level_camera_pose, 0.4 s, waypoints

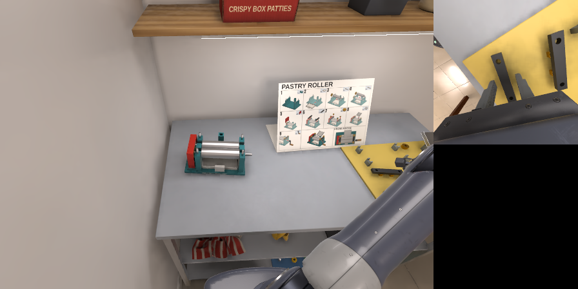R 676 676 404, 0 100 0, 12 0 99, 43. Base. Head -3 46. Camera 718, 0 72 69, 100 0 0
R669669351500600500512500599043 B500500500 E500500

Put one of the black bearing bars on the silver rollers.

R669669351501600501512499599000
